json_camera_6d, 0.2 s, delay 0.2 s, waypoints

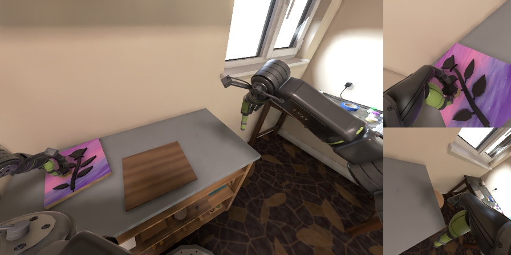R 210 -36 516, 0 77 64, 33 -60 73, 96, tips 15 -12 123, 21 106 124, 4 106 125, -13 107 122, -28 104 102. L -560 182 550, 1 77 64, 42 58 -69, 28, tips 15 -25 124, 24 -68 125, 6 -68 125, -10 -43 55, -22 -42 51. Base. Camera 547, 0 -77 -64
{"right": {"position": [0.210, -0.036, 0.516], "rotation": [-0.945, -0.209, 0.252, 0.328, -0.600, 0.730], "gripper": 0.096, "thumb": [0.015, -0.012, 0.123], "index": [0.021, 0.106, 0.124], "middle": [0.004, 0.106, 0.125], "ring": [-0.013, 0.107, 0.122], "little": [-0.028, 0.104, 0.102]}, "left": {"position": [-0.560, 0.182, 0.550], "rotation": [0.905, -0.278, 0.320, 0.424, 0.581, -0.695], "gripper": 0.028, "thumb": [0.015, -0.025, 0.124], "index": [0.024, -0.068, 0.125], "middle": [0.006, -0.068, 0.125], "ring": [-0.010, -0.043, 0.055], "little": [-0.022, -0.042, 0.051]}, "base": [0.000, 0.000, 0.000]}

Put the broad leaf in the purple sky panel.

{"right": {"position": [0.211, -0.036, 0.517], "rotation": [-0.945, -0.210, 0.252, 0.328, -0.600, 0.730], "gripper": 0.096, "thumb": [0.015, -0.012, 0.123], "index": [0.021, 0.106, 0.124], "middle": [0.004, 0.106, 0.125], "ring": [-0.013, 0.107, 0.122], "little": [-0.028, 0.104, 0.102]}, "left": {"position": [-0.562, 0.186, 0.552], "rotation": [0.905, -0.275, 0.325, 0.425, 0.581, -0.694], "gripper": 0.013, "thumb": [0.017, -0.037, 0.121], "index": [0.023, -0.061, 0.124], "middle": [0.006, -0.063, 0.123], "ring": [-0.010, -0.044, 0.055], "little": [-0.021, -0.042, 0.051]}, "base": [0.000, 0.000, 0.000]}
